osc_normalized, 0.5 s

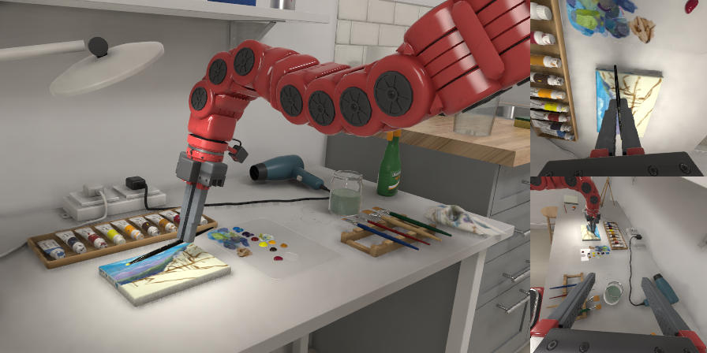R 650 -269 319, 34 75 -56, 94 -33 13, 80. L 674 265 58, 4 22 -97, -97 -21 -9, 6. Camera 2 665 388, 73 -62 -27, -64 -77 5

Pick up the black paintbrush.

[0.000, 0.000, 0.000, 0.000, 0.000, 0.000, -1.00, -0.003, -0.486, 0.236, -0.545, -0.109, 0.074, 1.00]
